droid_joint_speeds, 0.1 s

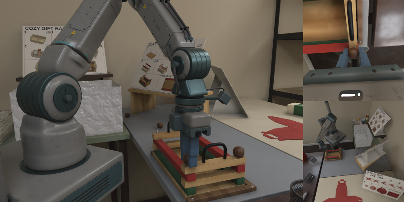R joints 4 36 -73 138 52 44 107, 194 -301 101, -1 0 -100, -69 -73 1, 27. Torso joints 605. Base. Camera -311 -479 350, 86 47 -20, 48 -88 -2

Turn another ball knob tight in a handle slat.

[0.15, -0.22, 0.24, 0.01, -0.20, -0.21, -0.86, 0.62, 0.000, 0.000, 0.000, 0.00]
